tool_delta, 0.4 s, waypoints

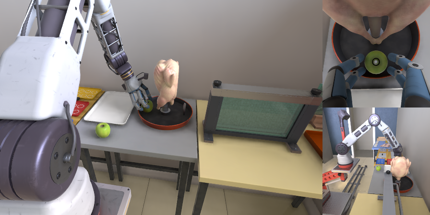R -65 470 756, 49 87 -7, -14 0 -99, 54, tips 19 -35 146, 18 35 147, -18 35 146, -18 -35 147. Base. Camera 520, 1 55 84, 100 -3 0

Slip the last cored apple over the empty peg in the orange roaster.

R500523433511499506517t500491500i500508500m500509500r500492500 B500500500
